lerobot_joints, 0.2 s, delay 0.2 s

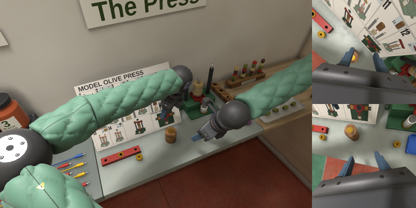R joints 123 34 -113 132 -103 62 79, 619 -6 114, 46 19 -87, 39 -92 0, 61. L joints 117 31 -110 107 94 -83 -73, 768 70 131, 24 15 -96, 57 -82 1, 57. Torso joints 562. Base. Camera 238 300 725, 69 -24 -69, -38 -92 -6
{"right_j1.pos": 122.8, "right_j2.pos": 34.4, "right_j3.pos": -112.6, "right_j4.pos": 132.1, "right_j5.pos": -103.1, "right_j6.pos": 61.9, "right_j7.pos": 79.5, "right_grip.pos": 55, "left_j1.pos": 117.2, "left_j2.pos": 30.7, "left_j3.pos": -110.0, "left_j4.pos": 106.8, "left_j5.pos": 94.4, "left_j6.pos": -82.7, "left_j7.pos": -72.9, "left_grip.pos": 52, "t1.pos": 562.0, "forward.pos": 0.0, "left.pos": 0.0, "turn_left.pos": 0.0}

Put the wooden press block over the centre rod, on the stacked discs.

{"right_j1.pos": 119.8, "right_j2.pos": 26.5, "right_j3.pos": -111.7, "right_j4.pos": 119.8, "right_j5.pos": -101.1, "right_j6.pos": 60.2, "right_j7.pos": 75.3, "right_grip.pos": 55, "left_j1.pos": 117.1, "left_j2.pos": 41.9, "left_j3.pos": -113.0, "left_j4.pos": 109.8, "left_j5.pos": 99.5, "left_j6.pos": -84.3, "left_j7.pos": -55.7, "left_grip.pos": 52, "t1.pos": 562.7, "forward.pos": 0.0, "left.pos": 0.0, "turn_left.pos": 0.0}
